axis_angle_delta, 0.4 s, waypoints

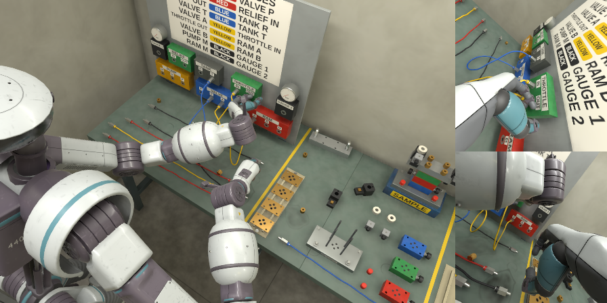R 575 -336 935, 35 1 -94, 94 3 35, 19, tips 24 31 134, 26 85 135, 9 55 92. L 853 -175 1029, 97 -12 -22, -1 -89 45, 32, tips 21 -29 153, 33 -72 150, 7 -91 155. Base. Camera -67 -651 2067, 50 32 -80, 56 -83 2

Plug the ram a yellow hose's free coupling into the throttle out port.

right position: 0.2 0.3 0.1; rotation: -0.88 0.47 -0.04 0.2; thumb: 0.0 0.0 0.0; index: 0.0 0.0 0.0; middle: 0.0 0.0 0.0
left position: -3.2 2.4 -0.2; rotation: -0.34 0.75 0.56 0.5; gripper: 5.3; thumb: 0.0 0.1 0.0; index: -0.2 -4.1 0.3; middle: 0.4 0.0 0.0
base: 0.0 0.1 0.2
